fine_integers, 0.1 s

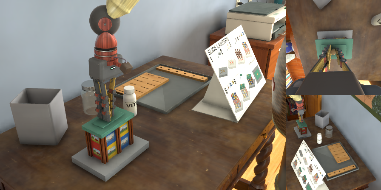R 698 302 165, 5 4 -100, -37 -93 -5, 17. Base. Camera 350 1041 629, 27 -85 -45, -96 -28 -3
69845,30170,16482,-30388,5866,-675,1721,0,0,0

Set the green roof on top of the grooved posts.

69844,30233,15764,-30396,5869,-681,34,-10,7,0
